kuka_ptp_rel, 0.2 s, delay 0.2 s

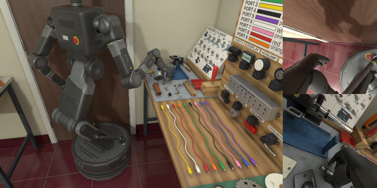R joints -6 27 3 113 -5 -90 64, 355 -423 841, 0 1 -100, 49 -87 -1, 12, tips 15 28 124, 15 67 125, 6 43 70, -10 39 62, -22 40 57. L joints -44 6 1 76 3 -39 89, -70 258 531, -11 -55 -83, 5 -84 54, 96, tips 15 12 123, 21 -106 124, 4 -106 125, -13 -107 122, -28 -104 102. Torso joints 384. Base. Camera -747 -974 1484, 69 49 -54, 58 -82 0

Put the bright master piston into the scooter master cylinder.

R: PTP_REL {A1 0.76, A2 0.39, A3 0.51, A4 1.59, A5 0.64, A6 -2.22, A7 -0.82}
R: GRIP(0.8)
R: SET_thumb({thumb_x 1.1, thumb_y 5.2, thumb_z -1.1})
R: SET_index({index_x 0.1, index_y -6.7, index_z -0.9})
R: SET_middle({middle_x 0.1, middle_y 0.6, middle_z -5.4})
R: SET_ring({ring_x -0.8, ring_y 0.3, ring_z -4.1})
R: SET_little({little_x -0.2, little_y -0.3, little_z -3.2})
